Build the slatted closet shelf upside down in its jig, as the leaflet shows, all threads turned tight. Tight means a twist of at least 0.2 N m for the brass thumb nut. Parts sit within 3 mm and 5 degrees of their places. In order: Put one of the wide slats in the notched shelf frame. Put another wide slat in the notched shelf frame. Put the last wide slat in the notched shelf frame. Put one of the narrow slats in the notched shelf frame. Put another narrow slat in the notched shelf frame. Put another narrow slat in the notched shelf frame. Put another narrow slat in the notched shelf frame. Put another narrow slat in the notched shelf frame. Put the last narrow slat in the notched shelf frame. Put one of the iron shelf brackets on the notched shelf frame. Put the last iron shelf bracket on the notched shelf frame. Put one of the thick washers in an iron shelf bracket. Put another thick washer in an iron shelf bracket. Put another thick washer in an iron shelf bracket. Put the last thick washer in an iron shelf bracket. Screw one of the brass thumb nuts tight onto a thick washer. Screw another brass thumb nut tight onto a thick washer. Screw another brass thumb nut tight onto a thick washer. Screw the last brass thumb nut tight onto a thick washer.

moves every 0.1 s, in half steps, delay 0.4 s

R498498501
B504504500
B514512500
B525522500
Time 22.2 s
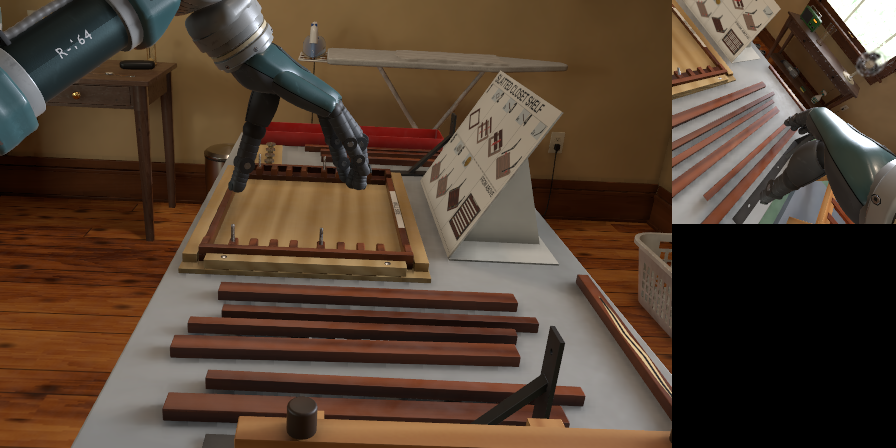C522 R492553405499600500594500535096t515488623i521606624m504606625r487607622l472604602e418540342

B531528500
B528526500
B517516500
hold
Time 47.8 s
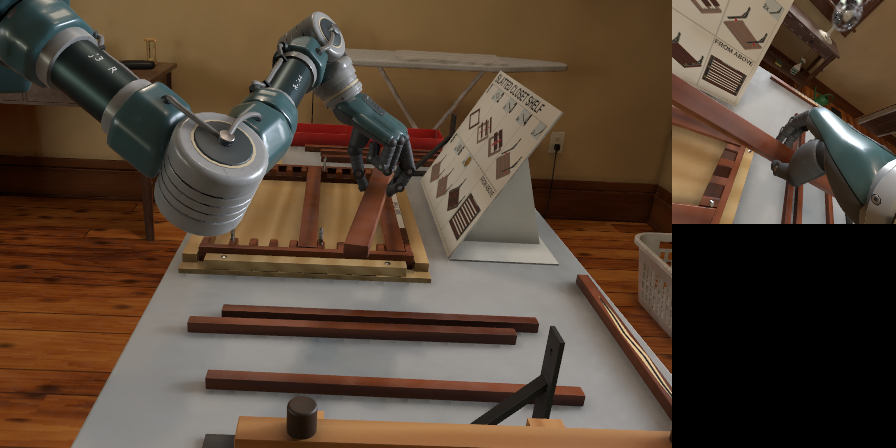C522 R517577483500600502599501490025t515527624i524567625m506567625r490543556l478542551e472553409

R404488611502486501500e500506601
R395494604e490510607
R389504596502500501500e496490600
R382514590502506501500e505464597
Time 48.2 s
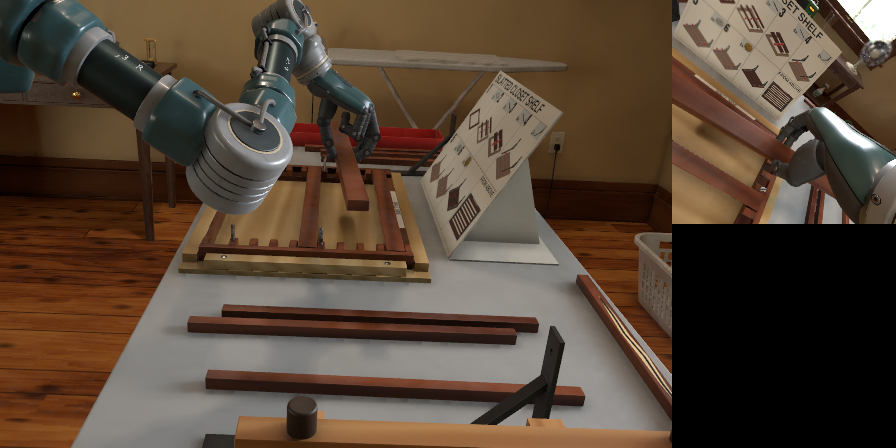C522 R505573505500600502600500510025t515527624i524567625m506567625r490543556l478542551e475554424

R382532578502512501500e505454590
R383556564502516501500e494460590
R398582547502516501500e480486573
R423606531499516502500e466524551
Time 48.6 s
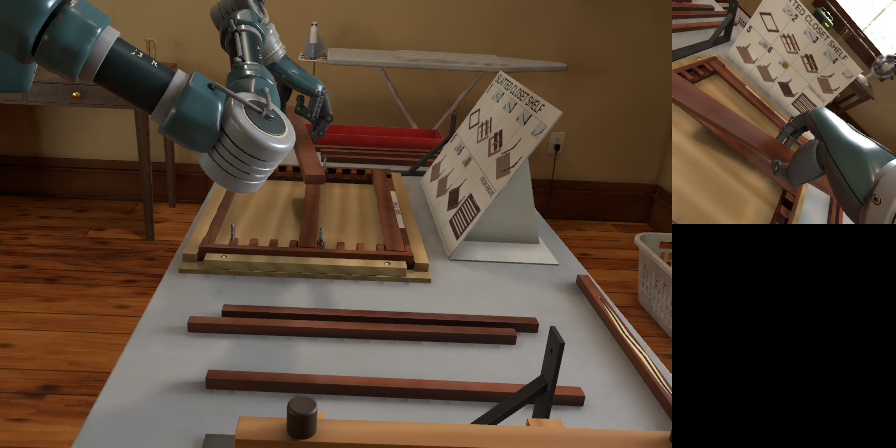C522 R482572529500600503599500515025t515527624i524567625m506567625r490543556l478542551e474552450

R450606517499512502500e460546524
R473588507e469542506
R489554501502502501500e484524498
R496526499
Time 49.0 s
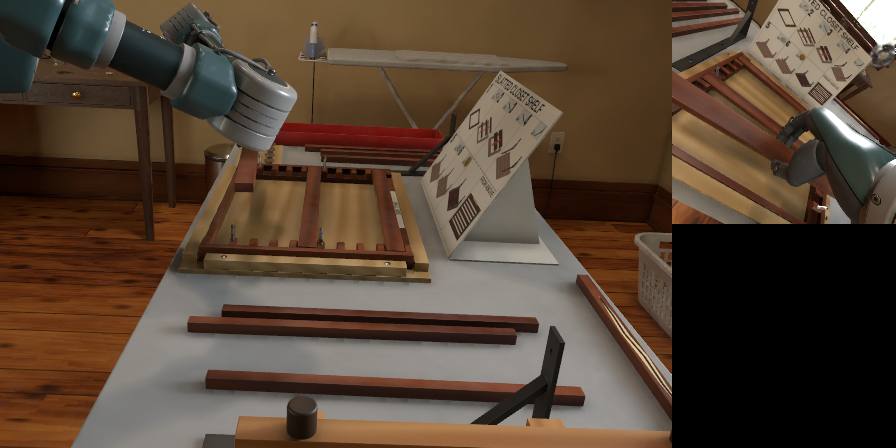C522 R460585540500600504600500505025t515527624i524567625m506567625r490543556l478542551e471549465

hold
hold
hold
hold
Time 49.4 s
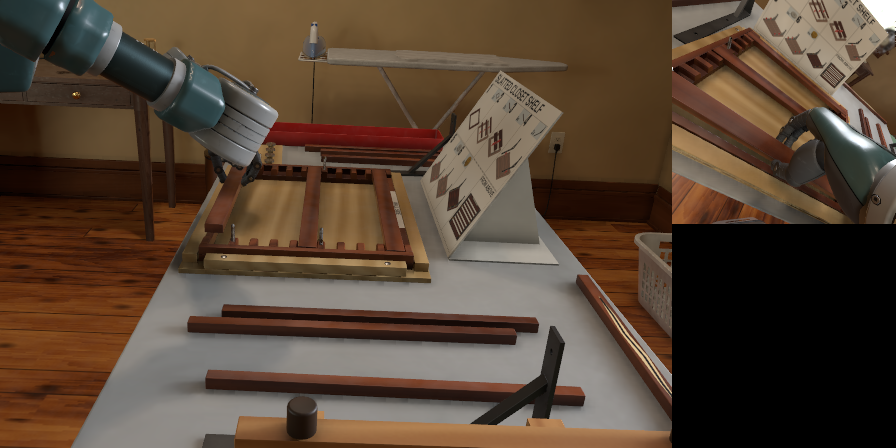C522 R455601542499600504600501500025t515527624i524567625m506567625r490543556l478542551e467555465

R504506499498500499500
R511514497498498499500
R509518496
R503516495
R497512495
R498512493498500499500t501513497i499494498m500494498
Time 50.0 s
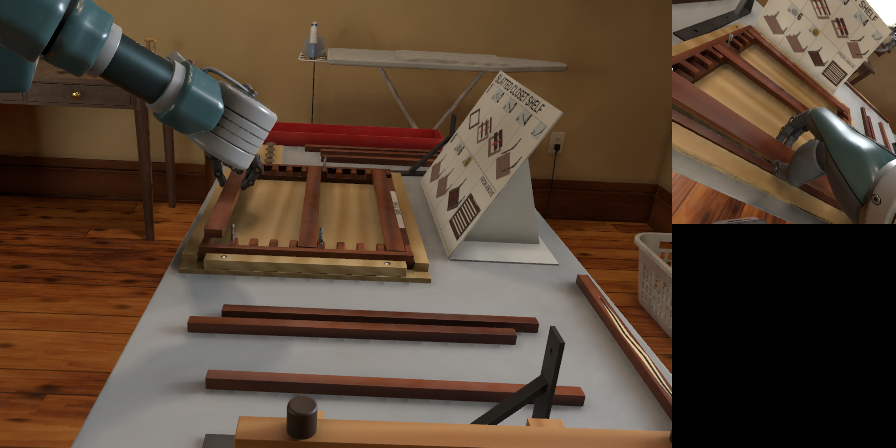C522 R456602542499600503600501500025t515527624i524567625m506567625r490543556l478542551e467555465

R499512496496500499500t500504499i500498499m500498499
R501514498496500499500t500499500i500501500m500501500
R498510499t500499500i500501500m500501500
R498504499498500499500t500499500i500502500m500502500
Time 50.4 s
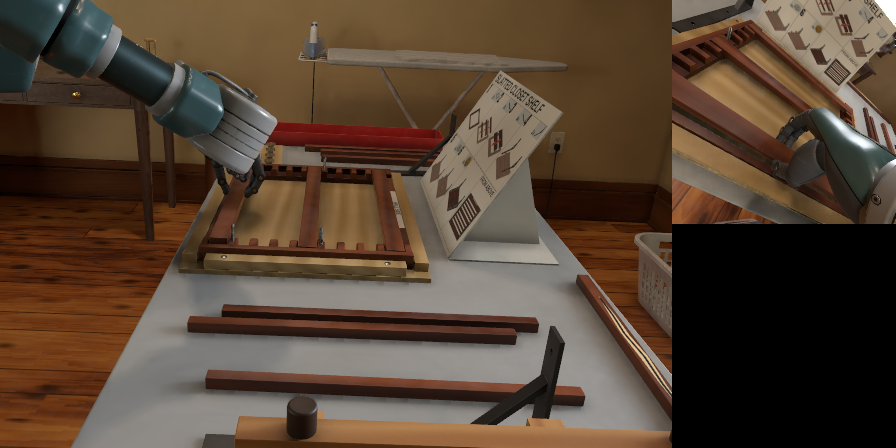C522 R457605541499600503600501501025t515527624i524567625m506567625r490543556l478542551e467556463

Rt500498500i500503500m500503500
Rt500497500i500503500m500503500
hold
Rt500498500
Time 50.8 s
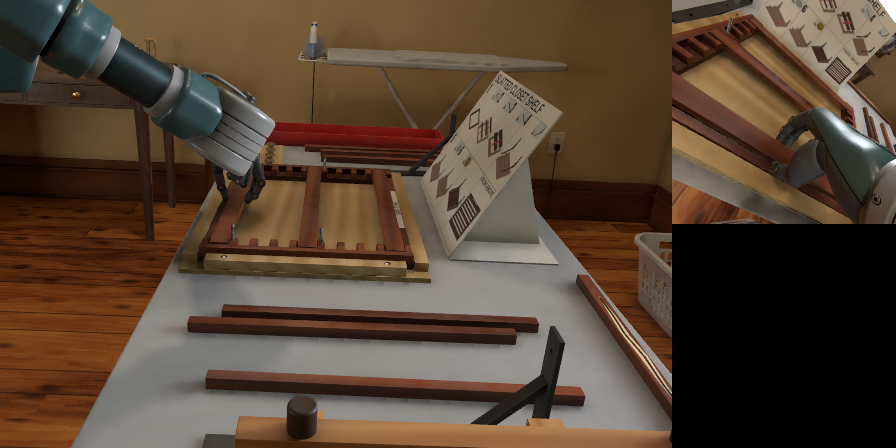C522 R457608540500600501600500501029t515525624i524568625m506568625r490543556l478542551e466557464

Rt500499500
R498492499t500504500i500496500m500496500r500497510l501497509
R499474498t501511498i499496499m500495498r500498509l501497508
R508462479500494500500t500502500i500499500m500498500r500499508l500498507
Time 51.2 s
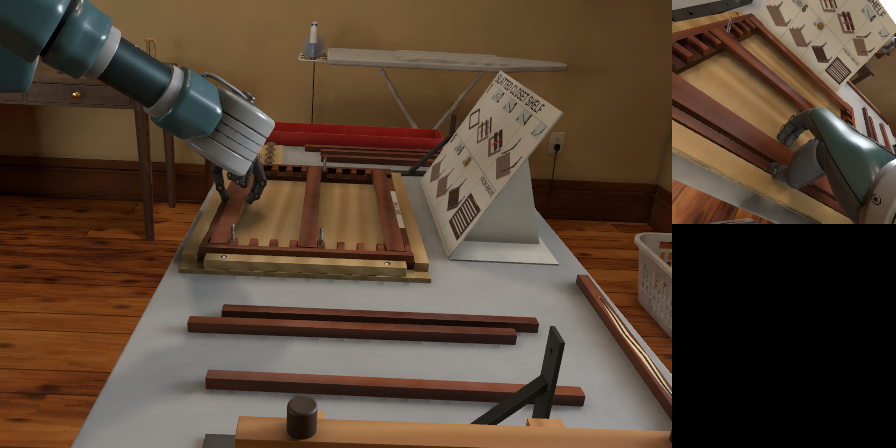C522 R457608540500600500600500501035t515522624i524572625m506571626r490543556l478542551e466557464

R522460448500482500500t500503499i500499500m500498499l500500502e545470440
R540468413500472500500t501514496i499492499m500492498r500500499l500501499e560464394
R551476389500464500500t500499500i500501500m500499500r500500501l501500500e559458358
R556486378500462500500t500508498i500496499m500496499r500500499l500500499e547454334
R557492374500460500500t499491503i501503501m500504502r500500501l500500501e531446324
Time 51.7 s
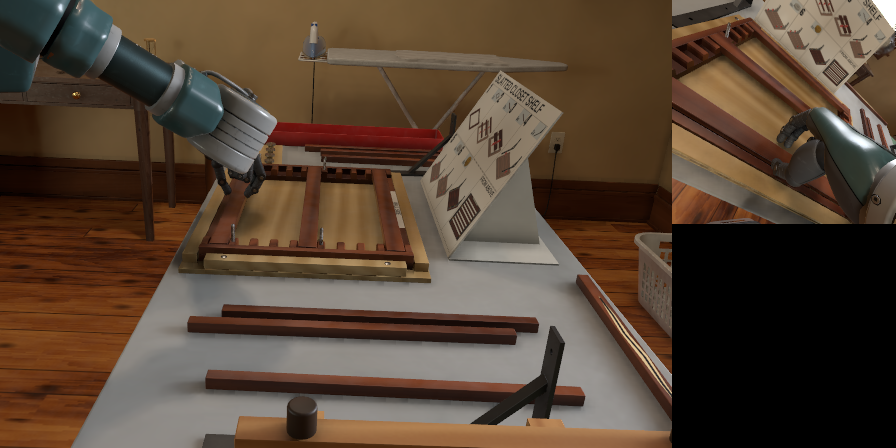C522 R458603538500600500600500504026t515528624i523569625m506568625r490540565l479539559e470554459

R556496376498460499500e511442323
R556498378498460499500e488438321
R556500378500460500500e467432323
R556504376500460500500t500499500
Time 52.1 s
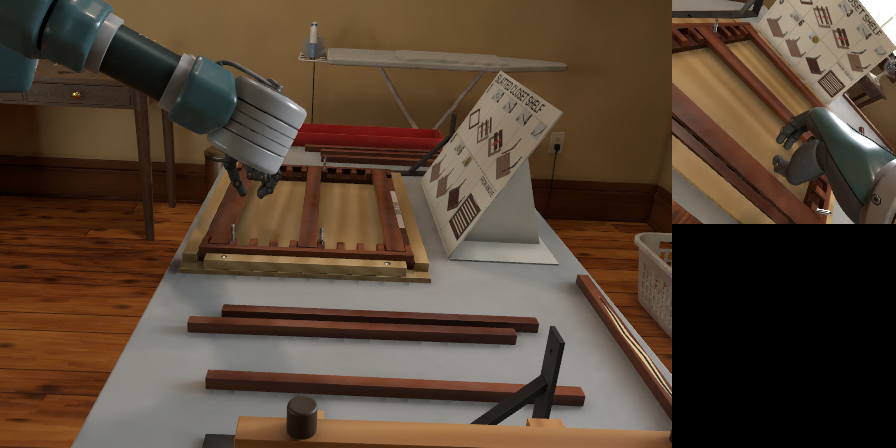C522 R469598516500600501596500528015t516534622i523565624m506563624r490540565l479539559e480545428

R556504376499460502500
R556504378499460502500
R556506378500460500500
R556508378500460500500e430436415
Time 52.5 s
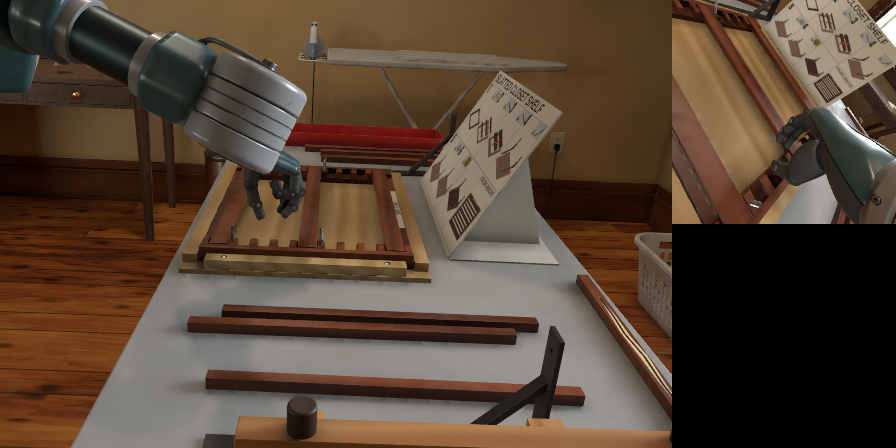C522 R479598494500600500586500551026t515527625i524567625m506567626r490540566l478539559e478535402

R551506387500462500500e445442442
R546504405501468498500
R538506419501472498500
R535506423500474500500
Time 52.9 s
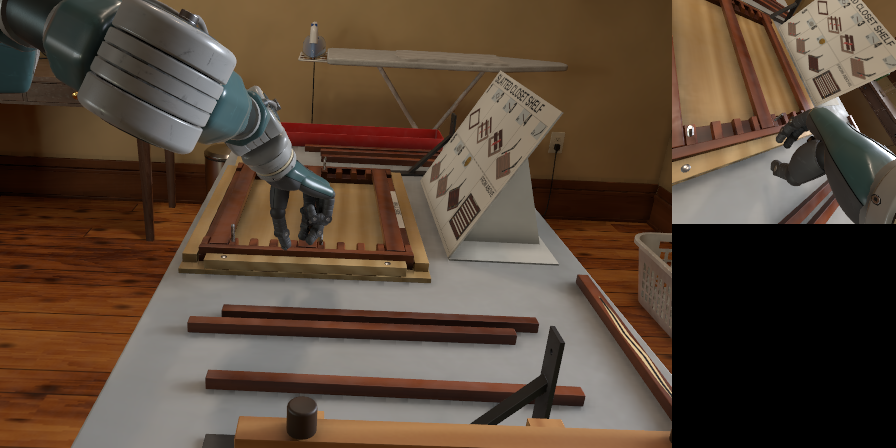C522 R492600467499600500566501575026t515526624i524567625m506567626r490540566l478539559e460519370

R535506424500474500500
R533504424500474500500
R535506416498470499500
R544508400498464499500
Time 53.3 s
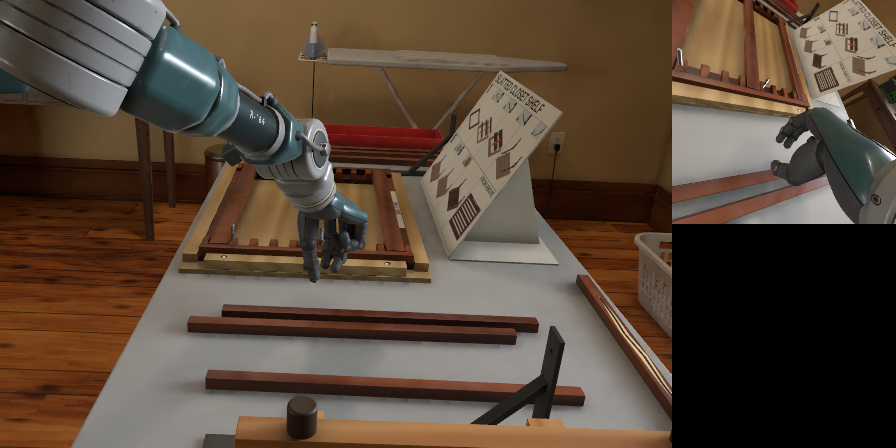C522 R500601449499600500551500586026t515526624i524567625m506567626r490540566l478539559e454514365

R551512389500462500500
R552512385502460501500
R546512398500464500500
R535512424500472500500
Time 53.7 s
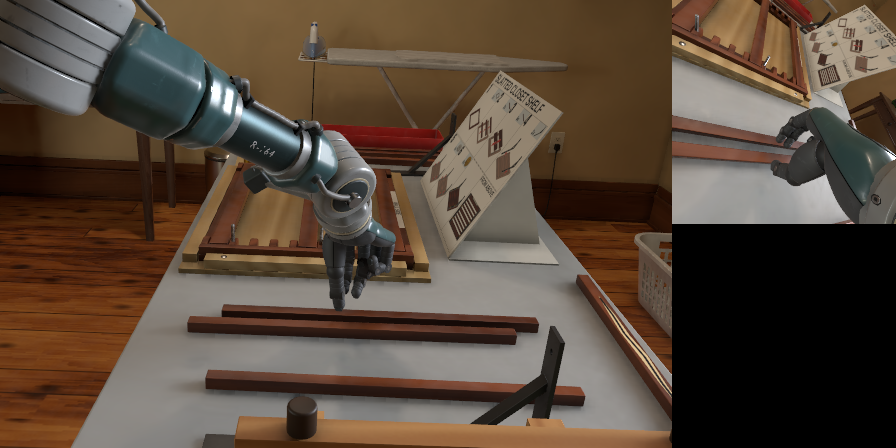C522 R510603430499600499531501595026t515526624i524567625m506567626r490540566l478539559e450514362

R521512454500482500500
R508506479
hold
R496498501
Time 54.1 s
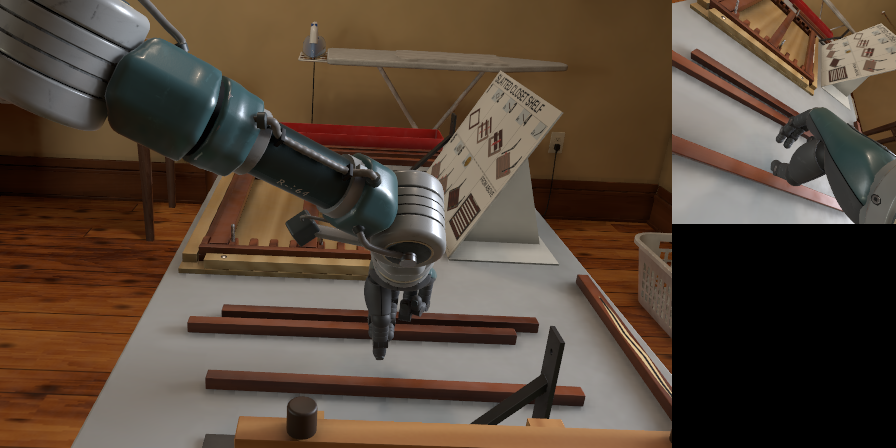C522 R519605411499600500509500600026t515526624i524567625m506567626r490540566l478539559e453517364

hold
hold
R498512501498500499500
R498526501t500502500i500499500m500498500
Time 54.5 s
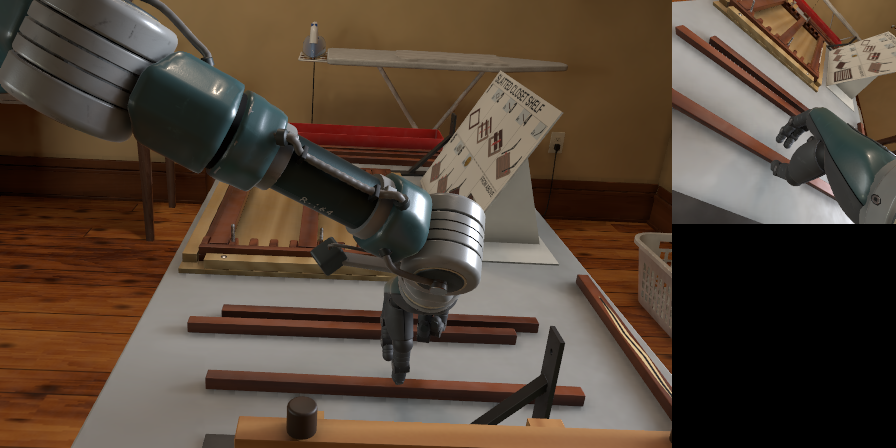C522 R522607405499600501501499600026t515526624i524567625m506567626r490540566l478539559e456519367

R498534501499500498500t500506500i500495500m500494500
R498530501499500498500
R498518501t500505500i500495500m500495500
R498506501t500503499i500499500m500498499
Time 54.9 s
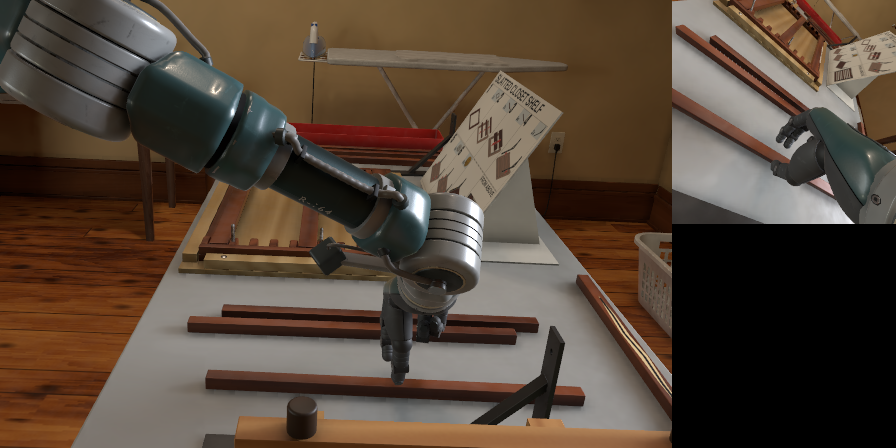C522 R522608404499600500501500600026t515526624i524567625m506567626r490540566l478539559e457520367

Rt502516494i499493497m499492496r500500498l501500498
Rt503527489i498488496m499487494r500500497
Rt503526489i498488496m499487494r500500497l501500497
Rt503527488i498487495m499486493r500500497
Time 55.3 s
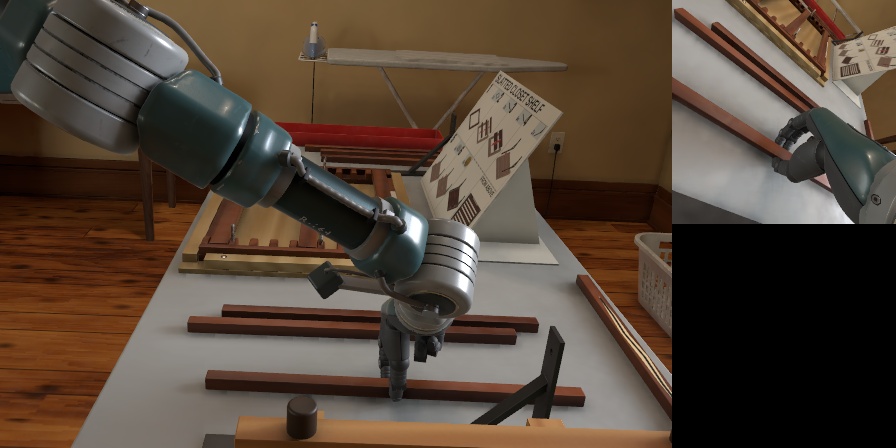C522 R522614404500600499501501600016t515531625i524562625m506562626r490540566l478539559e457522369

Rt503526489r500500497l500500498
R498490501t503524490i498488496m500487494r500500497l500500498
R497474503i498489496r500500497l500501498
R498456516500494500500t502522491m500488494l500501498
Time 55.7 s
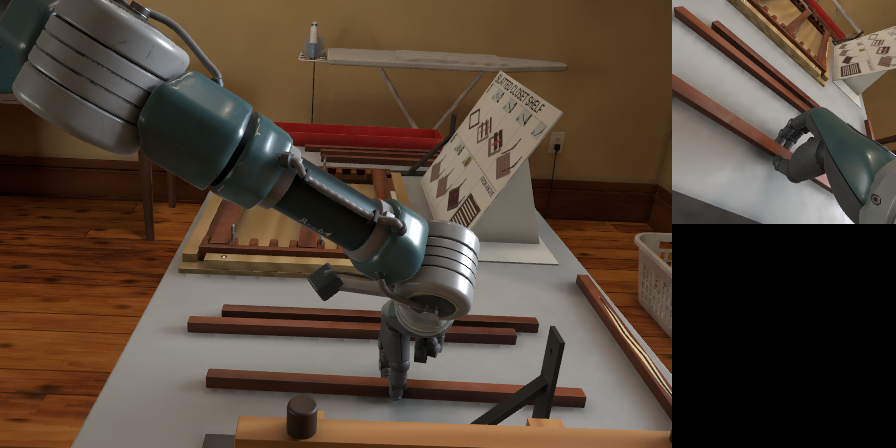C522 R522614404500600499501501600013t515534624i524561625m506561625r490540563l479539557e458522369

R497446549500484500500t502521492i498490496m500489495r500501497l500501498
R496446584500474500500t502520492l500501498
R492452616500464500500l500501498
R487460631500458500500r499501499e546496544
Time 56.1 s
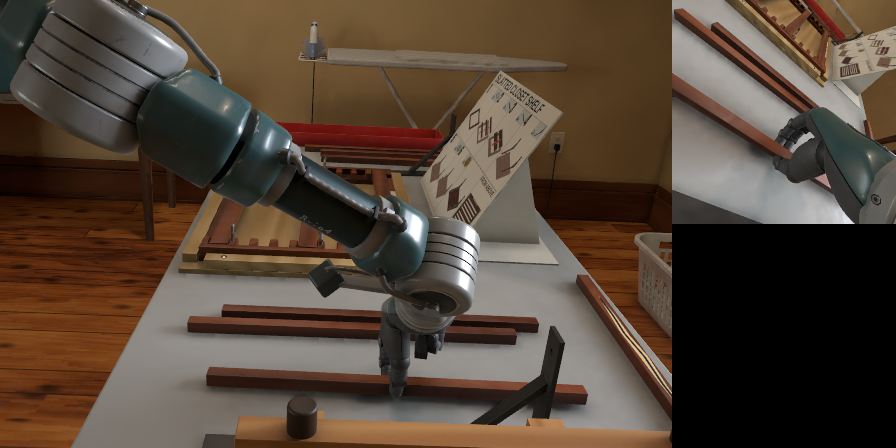C522 R522612404500600499501501600013t515534624i524561625m506561625r490540560l479540554e457521368

R480468637500456500500t502522492l500501499e556496554
R474474636500456500500t502523491i498489496m499488494r500501499e556498561
R470478635502456501500r500501499e555502567
R465478636502456501500r500501499
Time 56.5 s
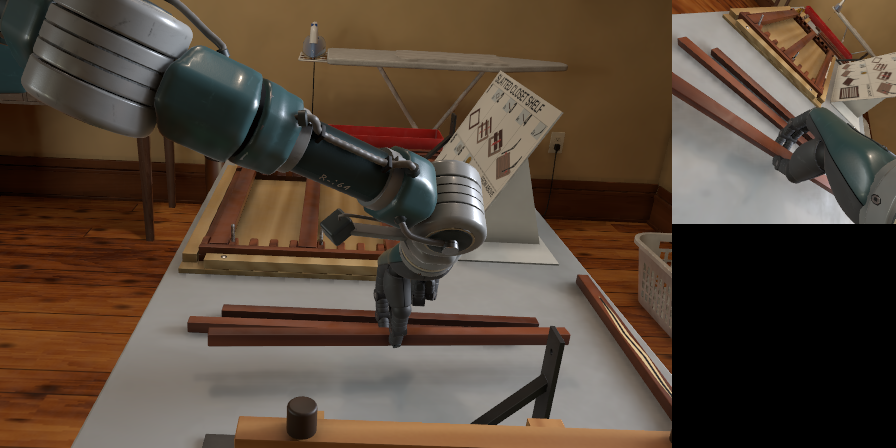C522 R521601422500600499481500598013t515534624i523561625m507561625r490541557l478541551e462519372

R461480637502456501500
R457482636500456500500e551502588
R454484633500458500500
R450486632500458500500
